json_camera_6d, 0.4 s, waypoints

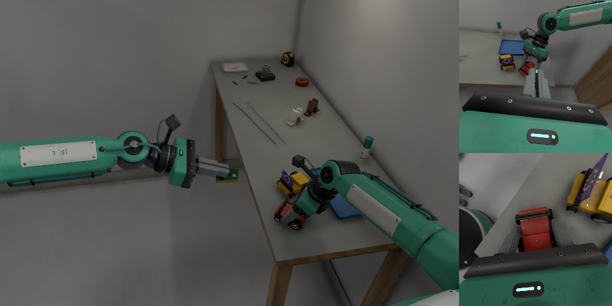R 172 163 937, -41 53 74, 53 -52 67, 61. L -15 40 779, 93 21 31, 9 67 -74, 4. Camera 734, 2 -78 -63
{"right": {"position": [0.172, 0.163, 0.937], "rotation": [-0.740, -0.669, 0.066, 0.531, -0.521, 0.668], "gripper": 0.061}, "left": {"position": [-0.015, 0.040, 0.779], "rotation": [0.366, -0.710, -0.602, 0.092, 0.671, -0.736], "gripper": 0.004}}

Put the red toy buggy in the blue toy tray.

{"right": {"position": [0.171, 0.164, 0.938], "rotation": [-0.736, -0.675, 0.055, 0.529, -0.523, 0.668], "gripper": 0.061}, "left": {"position": [-0.015, 0.040, 0.780], "rotation": [0.369, -0.706, -0.605, 0.092, 0.675, -0.732], "gripper": 0.000}}
